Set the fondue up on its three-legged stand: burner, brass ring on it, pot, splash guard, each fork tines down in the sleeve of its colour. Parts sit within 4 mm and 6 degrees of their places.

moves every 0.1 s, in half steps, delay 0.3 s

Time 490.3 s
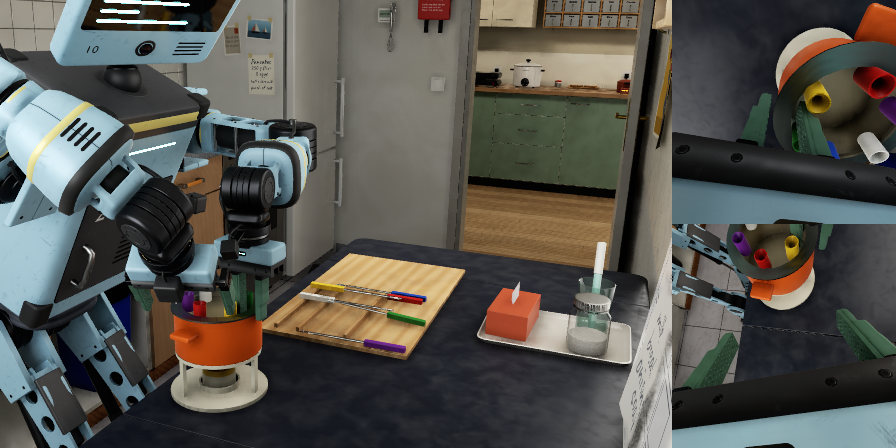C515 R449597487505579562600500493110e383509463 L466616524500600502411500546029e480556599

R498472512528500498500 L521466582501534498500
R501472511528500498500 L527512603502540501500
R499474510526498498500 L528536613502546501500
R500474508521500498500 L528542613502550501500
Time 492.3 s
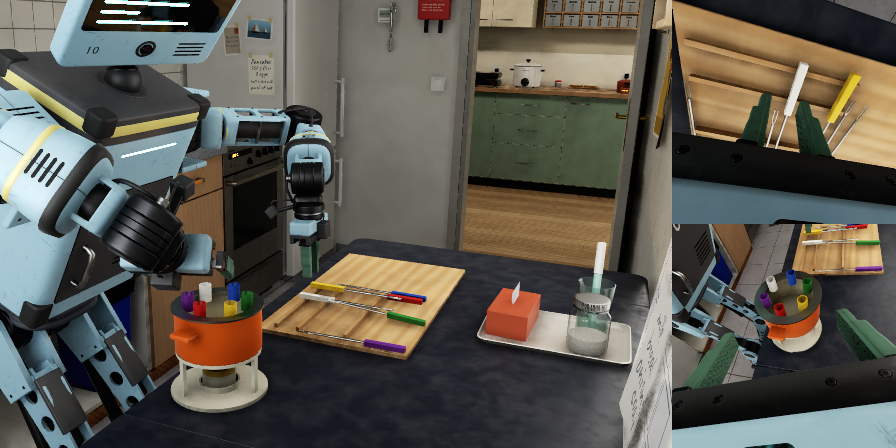C515 R448585491507552585600499493110e378519456 L488632623503600499536500593029e480560698

L499522510500500500493
L497544522498502499500
L498552520
L499552510
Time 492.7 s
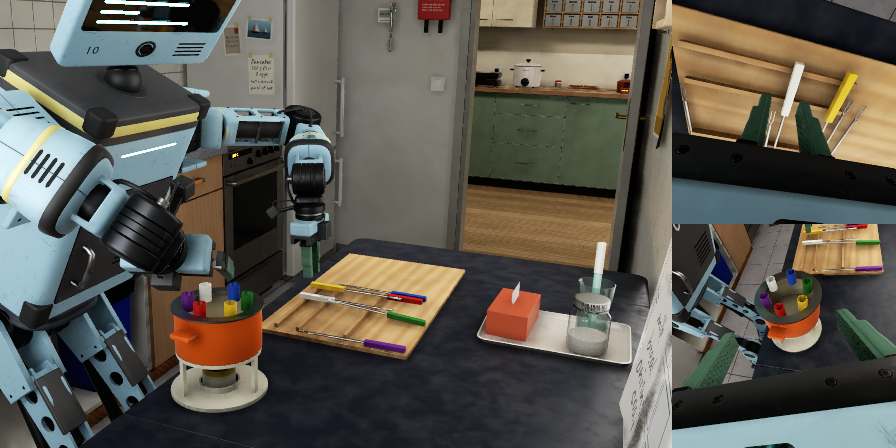C515 R448585491506552585600500493110e378519456 L489633623503600499537500593029e479560699

L499546502
L500536500
L500518500
L500506500e504496495
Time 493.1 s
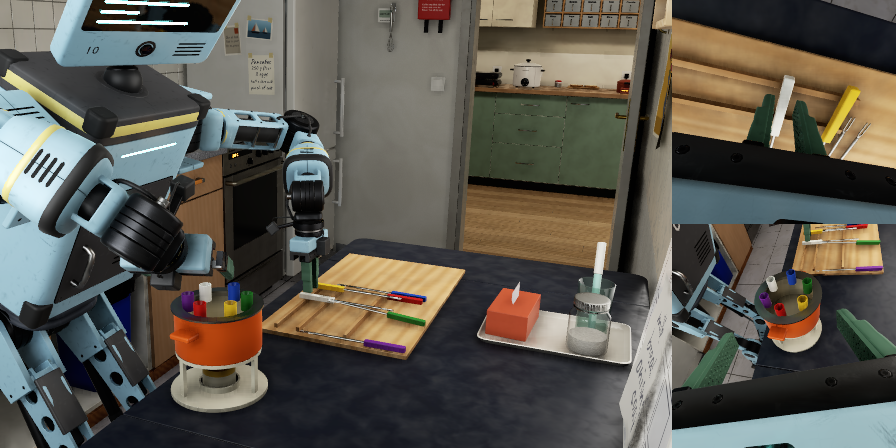C515 R448585491506552585600500493110e378519457 L488645627503600498538501593022e477564701

hold
hold
L500500500500500500484
hold
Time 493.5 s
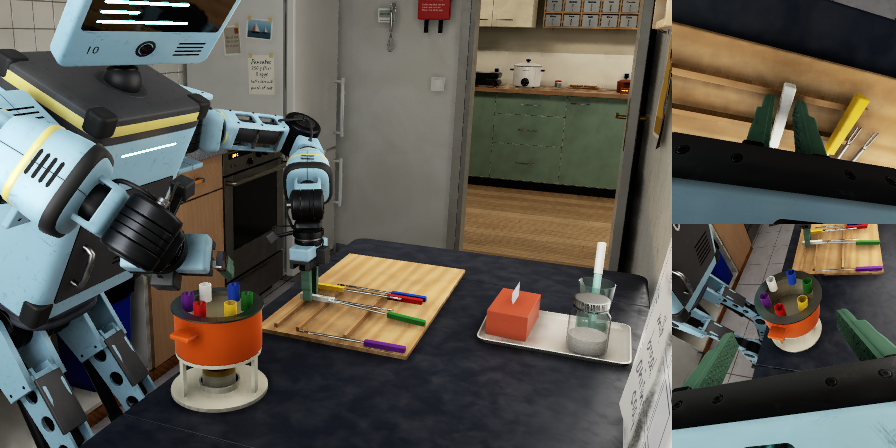C515 R448585491506552585600500493110e378519456 L488648627503600498538500593022e478565700

hold
hold
hold
hold
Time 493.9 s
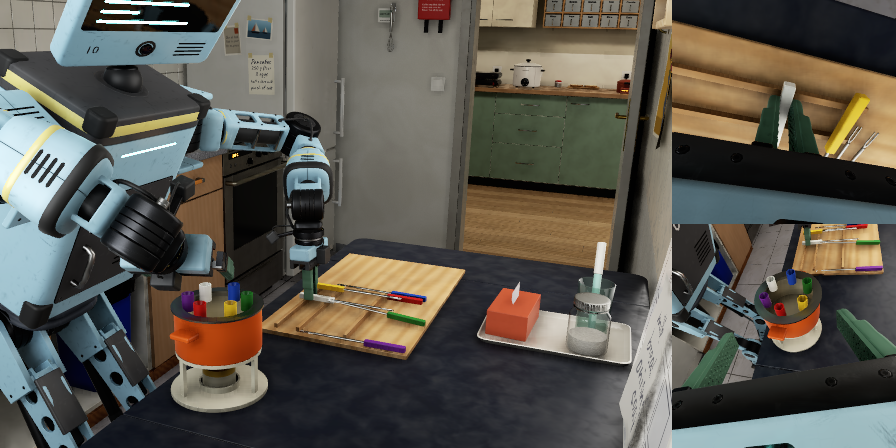C515 R448585491506552585600500493110e378519456 L488648627503600498538500593011e478565699

L498476499501500503500
L497448497501498504500
L490418486499496510500
L479402474498492518500
R500500500 L466398462499490525500
L457402451500490527500e527462468
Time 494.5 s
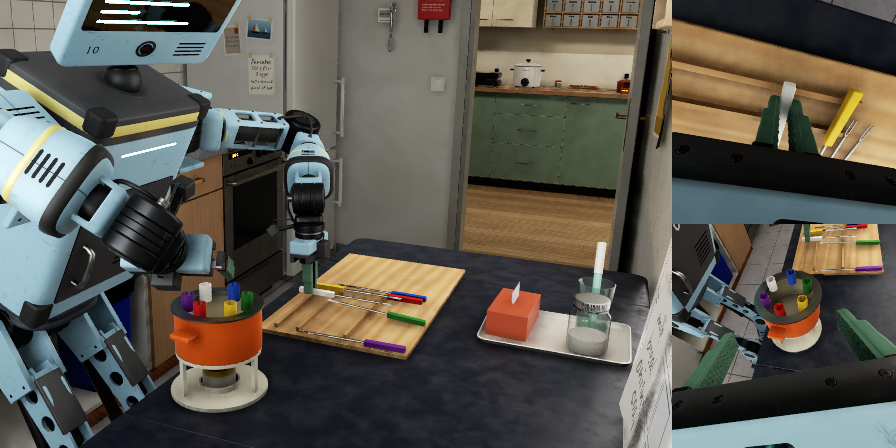C515 R448585491506552585600500493110e378519457 L488643627502600498537501593011e477563700

L449408440499488529500
L444412432500486534500
L443414428499484537500
L445416426497484537500
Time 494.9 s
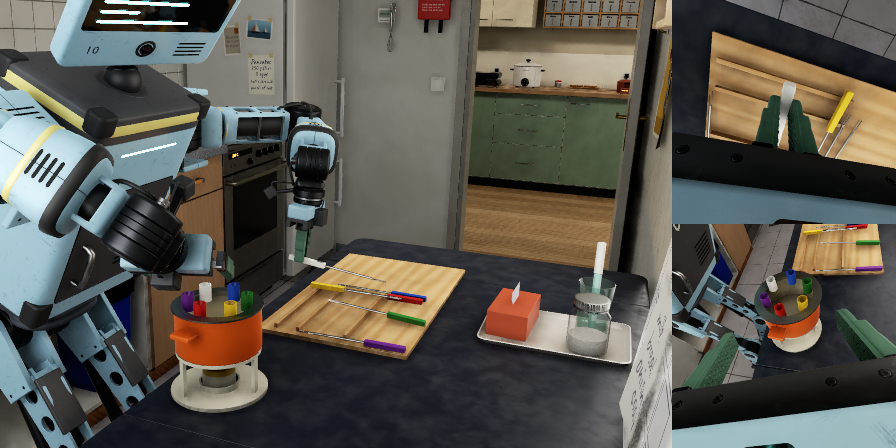C515 R448585492506552585600500493110e378519457 L481621619486599497530508595011e481556697

L450414426496484539500e524478443
L456412426498482541500e521480446
L461408423497480543500e519488445
L466408420496480545500e517494445
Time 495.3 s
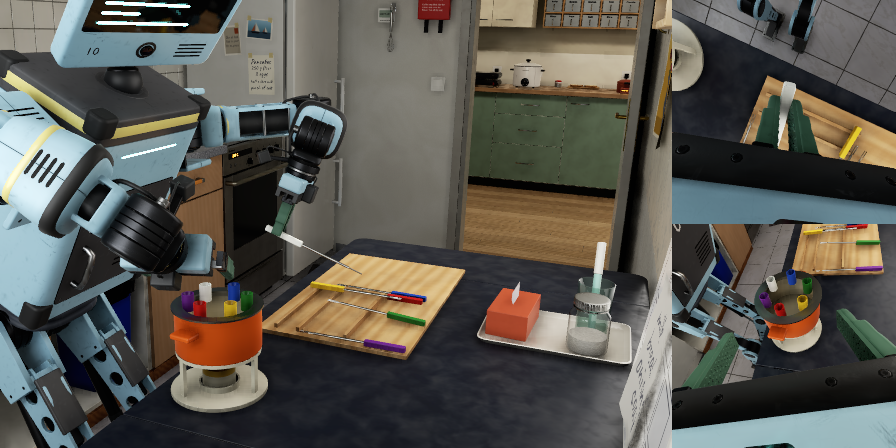C515 R448585491506552585600500493110e378519457 L469601603461592493516514598011e488551684

L471408418497480549500e515498444
L474408414496478553500e513504443
L475414411495476555500
L477420405497474558500
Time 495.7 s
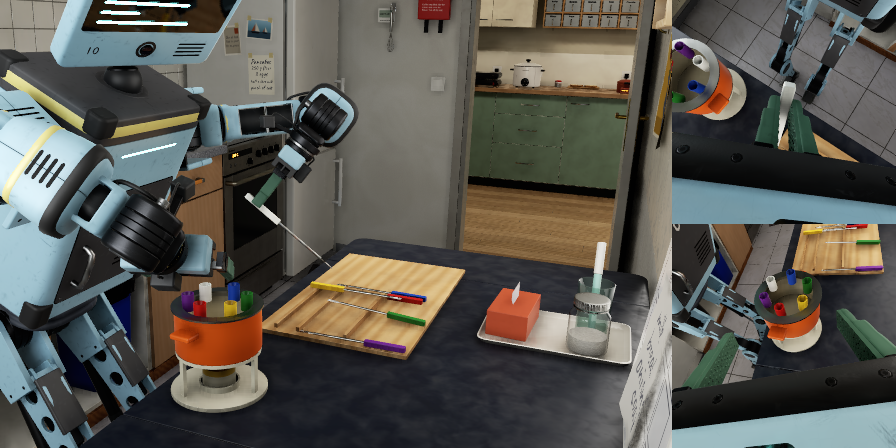C515 R448585491506552585600500493110e378519457 L461581586436575484496518598011e492547672

L475434398497472562500
L469452396496472561500e505550449
L457476403497476551500e502550448
L449494415496482539500e498550447
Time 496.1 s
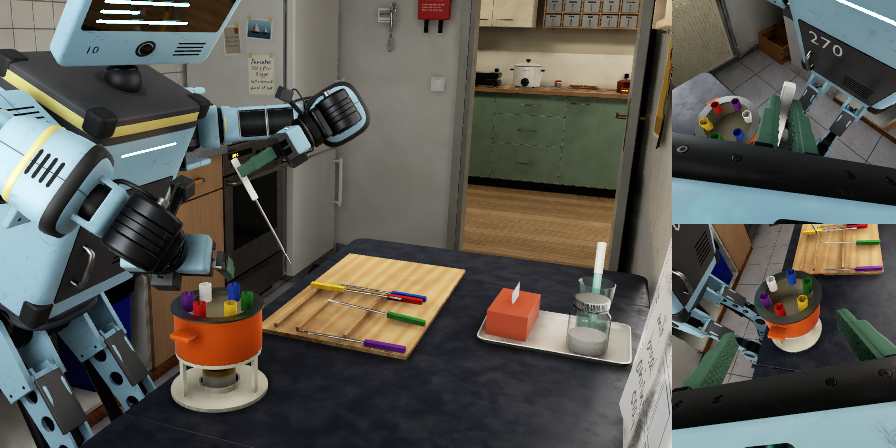C515 R448585491506552585600500493110e378519456 L456562566415543469472514595011e495550659

L453504441497490522500
L468508467
L483506486
hold
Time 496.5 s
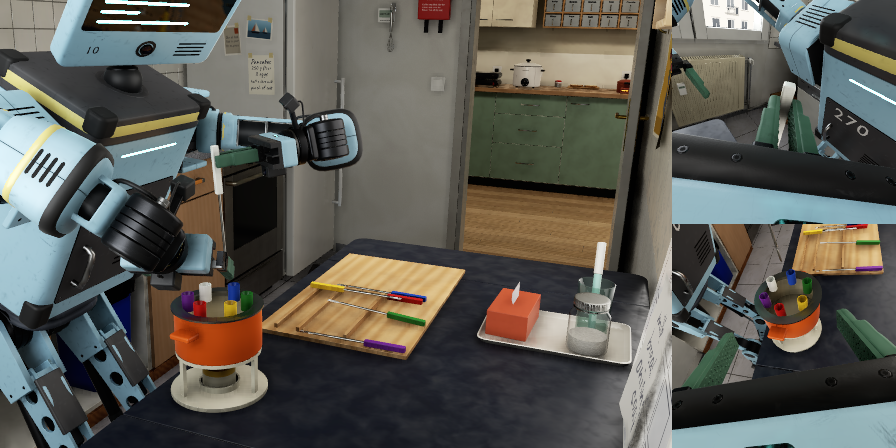C515 R448585491506552585600500493110e378519457 L447555545412508454454501589011e496561647

hold
hold
hold
L499510502502500501500
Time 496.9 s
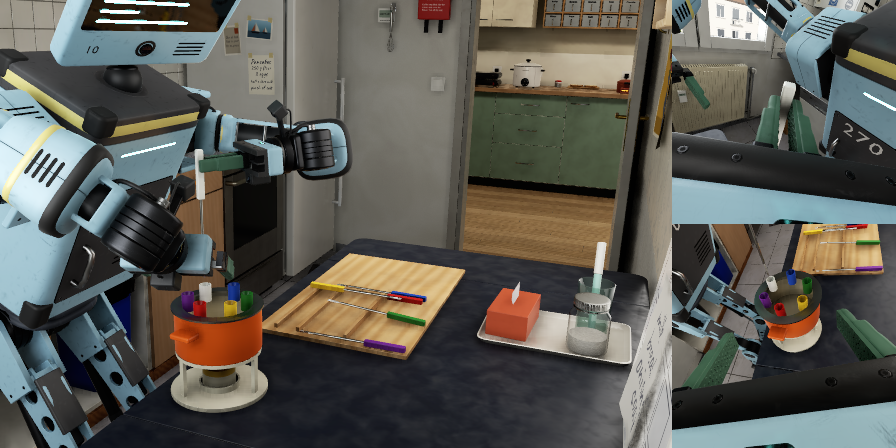C515 R448585491506552585600500493110e378519457 L443555540412505452452500588011e496563643

L499522502
L499526502503500499500
L500526500
L500526500
L500530500
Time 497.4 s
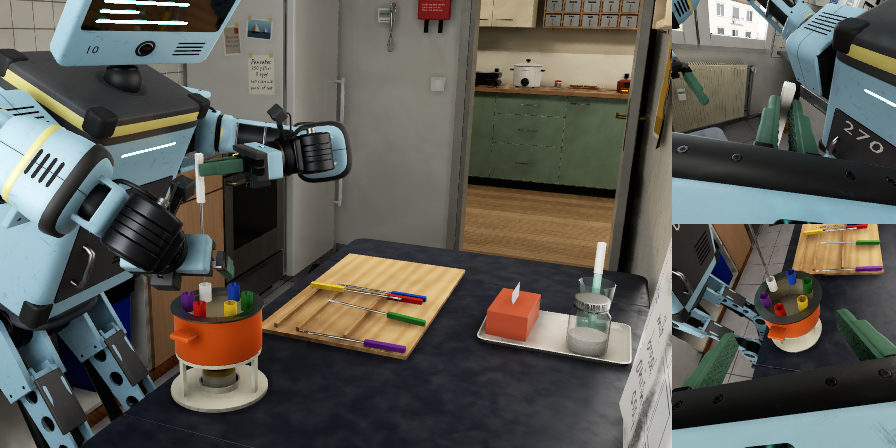C515 R448585491506552585600500493110e378519456 L442558541412505452452499588011e496564644

L502550501
L502572501e495536503
L500578500e493538502
L500574500e491538501
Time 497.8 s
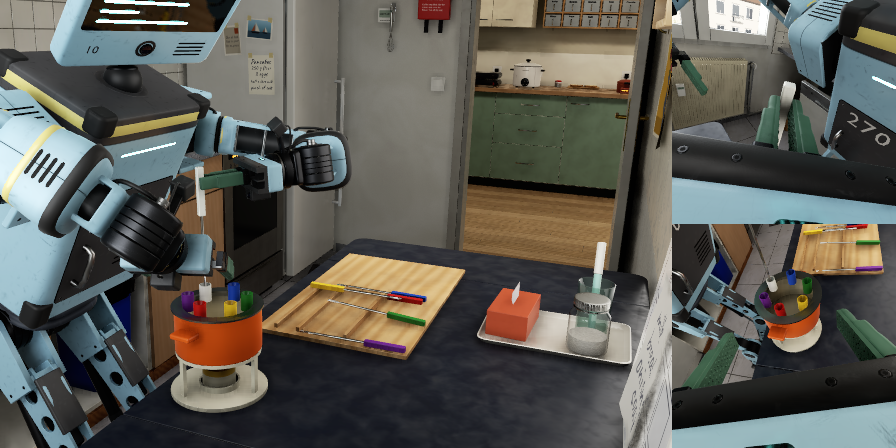C515 R448585491506552585600500493110e378519456 L442564541412507452452499588011e495567644

L500546500e494522500
hold
hold
hold
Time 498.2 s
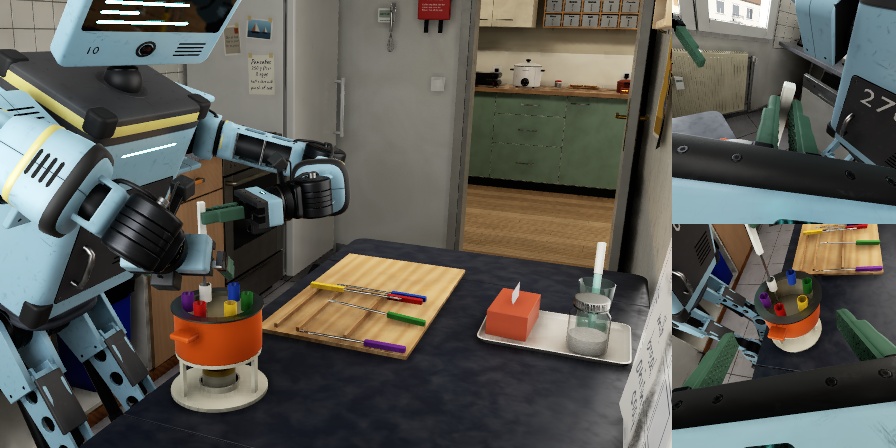C515 R448584491507552585600499493110e378519457 L443580541412506452452499588011e494575644

L498500499
L496502499
L496506499
L498506499
